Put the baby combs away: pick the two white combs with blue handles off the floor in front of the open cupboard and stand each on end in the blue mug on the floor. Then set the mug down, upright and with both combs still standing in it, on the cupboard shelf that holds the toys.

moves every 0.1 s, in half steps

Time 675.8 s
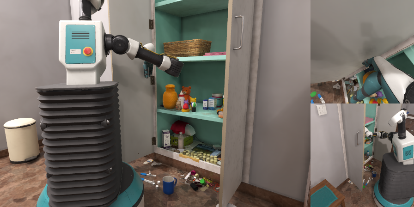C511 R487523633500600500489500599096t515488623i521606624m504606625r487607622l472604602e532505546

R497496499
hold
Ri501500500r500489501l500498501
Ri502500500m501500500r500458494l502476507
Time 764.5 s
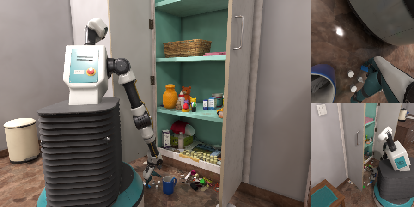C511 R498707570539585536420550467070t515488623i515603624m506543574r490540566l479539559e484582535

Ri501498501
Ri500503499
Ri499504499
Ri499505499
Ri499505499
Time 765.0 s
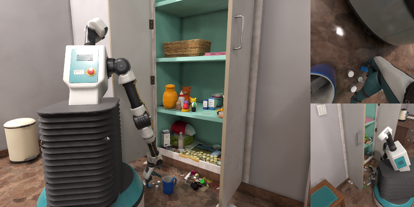C511 R498707570539585536420551467070t515488623i515603624m506543574r490540566l479539559e483582535

R497498499
Ri500504499
hold
Ri501504498
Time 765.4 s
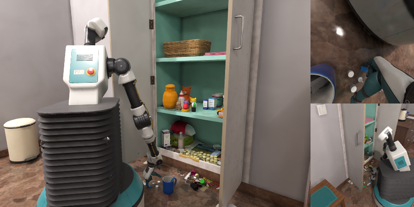C511 R498707570539585536420550467070t515488623i514604624m506543574r490540566l479539559e483582535

hold
Ri501505498
Ri501507498
hold
Ri501507497
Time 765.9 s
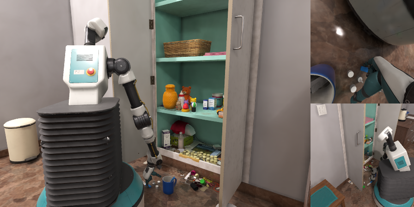C511 R498707570539585536420550467070t515488623i515604624m506543574r490540566l479539559e483582535

Ri501507497
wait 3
Ri501505498
Ri501503499
Ri501502500
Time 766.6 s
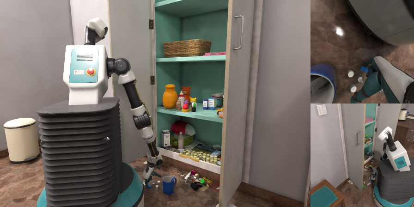C511 R498707570539585536420550467071t515488623i515605623m506543574r490540566l479539559e483582536

Ri501500500
Ri501498501
Ri501498501
Ri501497501
Ri501496501
Ri502496501
Ri502495502
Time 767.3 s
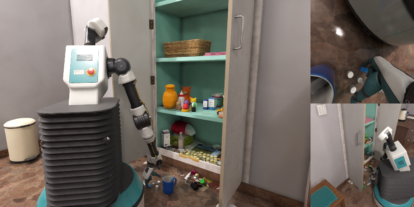C511 R498707570538585536420550467069t515488623i515601625m506543574r490540566l479539559e483582535

Ri501495502
Ri501494501
hold
Ri500503499
